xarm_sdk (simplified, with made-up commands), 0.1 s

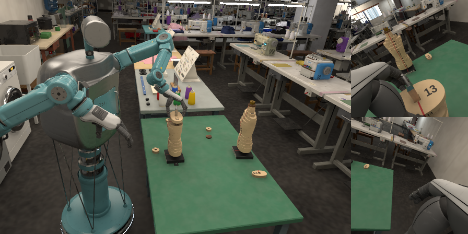R 418 -401 423, 0 31 -95, 100 0 0, 96, tips 15 -11 123, 21 103 125, 4 104 125. L 468 130 271, 14 -28 -95, -88 -47 1, 57, tips 14 -12 124, 21 -84 125, 4 -85 125. Base. Camera 795 -1006 866, -25 85 -46, 95 30 4
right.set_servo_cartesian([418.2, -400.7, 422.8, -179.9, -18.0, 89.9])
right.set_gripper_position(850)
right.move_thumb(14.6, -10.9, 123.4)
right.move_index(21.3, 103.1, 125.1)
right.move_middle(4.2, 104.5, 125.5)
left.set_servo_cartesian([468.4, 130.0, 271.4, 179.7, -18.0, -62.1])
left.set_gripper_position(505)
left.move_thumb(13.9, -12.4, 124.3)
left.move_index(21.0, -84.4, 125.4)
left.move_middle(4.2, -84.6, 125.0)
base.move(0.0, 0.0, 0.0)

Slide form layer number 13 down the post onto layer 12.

right.set_servo_cartesian([418.1, -400.7, 422.8, -179.9, -18.0, 89.9])
right.move_thumb(14.7, -11.5, 123.7)
right.move_index(21.3, 104.6, 124.9)
right.move_middle(4.3, 104.6, 125.5)
left.set_servo_cartesian([468.6, 129.9, 258.9, 179.7, -18.1, -62.1])
left.set_gripper_position(375)
left.move_thumb(16.4, -45.8, 116.4)
left.move_index(20.4, -62.2, 122.4)
left.move_middle(4.4, -72.1, 122.9)
base.move(-0.1, 0.0, 0.0)
